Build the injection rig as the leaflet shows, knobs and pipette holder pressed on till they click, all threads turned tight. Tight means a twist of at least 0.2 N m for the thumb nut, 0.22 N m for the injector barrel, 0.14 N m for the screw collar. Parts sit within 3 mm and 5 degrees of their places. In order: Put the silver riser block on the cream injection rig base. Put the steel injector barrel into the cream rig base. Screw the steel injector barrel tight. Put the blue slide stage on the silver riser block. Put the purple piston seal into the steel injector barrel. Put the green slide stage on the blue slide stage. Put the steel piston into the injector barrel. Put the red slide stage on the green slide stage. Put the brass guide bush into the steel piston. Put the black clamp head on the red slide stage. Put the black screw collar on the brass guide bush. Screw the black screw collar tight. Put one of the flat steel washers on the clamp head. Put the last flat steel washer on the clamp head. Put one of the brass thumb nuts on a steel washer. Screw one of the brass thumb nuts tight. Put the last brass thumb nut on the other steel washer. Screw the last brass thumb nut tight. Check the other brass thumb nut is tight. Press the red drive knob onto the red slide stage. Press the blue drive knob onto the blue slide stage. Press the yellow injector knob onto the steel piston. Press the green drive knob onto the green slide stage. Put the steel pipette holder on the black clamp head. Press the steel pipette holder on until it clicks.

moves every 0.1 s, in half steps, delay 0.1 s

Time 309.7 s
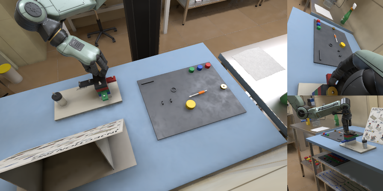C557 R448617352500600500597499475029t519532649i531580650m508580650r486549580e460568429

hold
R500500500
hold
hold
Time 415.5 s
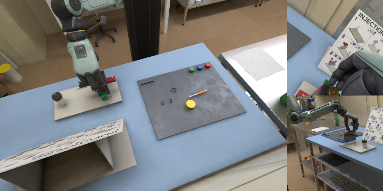C557 R452618340500600500538500407028t519533649i531580650m508580649r487549580e471575442

R499500498501428497500
R499500498501422497500
R497500499502416499500
R499498498502414499500
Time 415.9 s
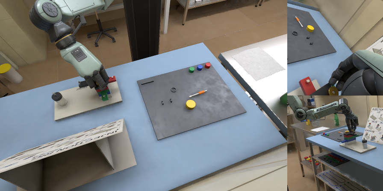C557 R452619339500600499583500444028t519533649i531580650m508580649r487549580e462567427

R500498500502416499500
R500498500502418499500
R502498499502446499500
R502498499503480501500
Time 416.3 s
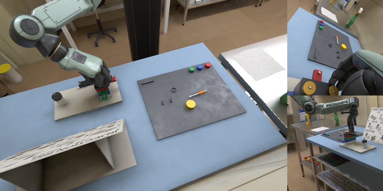C557 R452618339501600499600499503028t519533649i531580650m508580649r487549580e457556411

hold
hold
hold
hold
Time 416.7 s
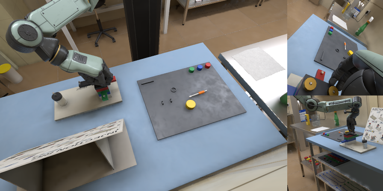C557 R452618339500600500600500506028t519533649i531580650m508580649r487549580e457556410

Rt500503500i500496499m500498500
Rt500505500i500494499m500496500
Ri500495500m500496500
Rt500504500i500496500m500496500
